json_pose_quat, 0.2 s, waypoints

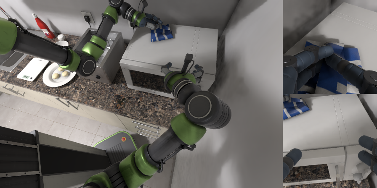R 569 8 1287, 64 61 -47, 69 -72 0, 79, tips 0 -49 145, 12 48 146, -12 47 146. L 676 342 1233, 85 -29 -44, -32 -95 1, 0, tips 0 3 142, 12 -4 144, -12 -9 146. Camera 320 -214 1669, 15 46 -87, 88 -46 -9
{"right": {"position": [0.569, 0.008, 1.287], "rotation": [0.190, -0.795, -0.320, -0.479], "gripper": 0.079, "thumb": [0.000, -0.049, 0.145], "index": [0.012, 0.048, 0.146], "middle": [-0.012, 0.047, 0.146]}, "left": {"position": [0.676, 0.342, 1.233], "rotation": [0.090, 0.837, -0.138, 0.521], "gripper": 0.000, "thumb": [0.000, 0.003, 0.142], "index": [0.012, -0.004, 0.144], "middle": [-0.012, -0.009, 0.146]}}

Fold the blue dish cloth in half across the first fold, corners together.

{"right": {"rotation": [0.191, -0.794, -0.319, -0.480], "gripper": 0.080}, "left": {"position": [0.680, 0.352, 1.215], "rotation": [0.097, 0.838, -0.132, 0.520], "thumb": [0.000, -0.004, 0.138], "index": [0.012, 0.001, 0.141], "middle": [-0.012, 0.002, 0.141]}}
